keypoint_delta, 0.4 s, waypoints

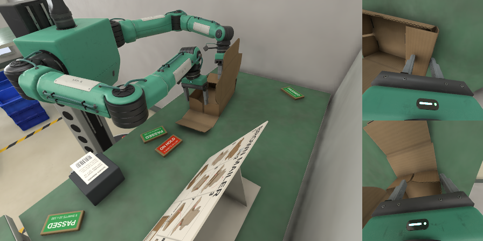R 40 491 702, 12 99 -8, -81 14 56, 91. L 185 477 889, -4 96 -29, 48 27 83, 41. Base. Camera 1339, -5 66 75, 100 7 0

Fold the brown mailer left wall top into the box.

R505509497490505506496497501 L469522487564482499581508528 B500500500
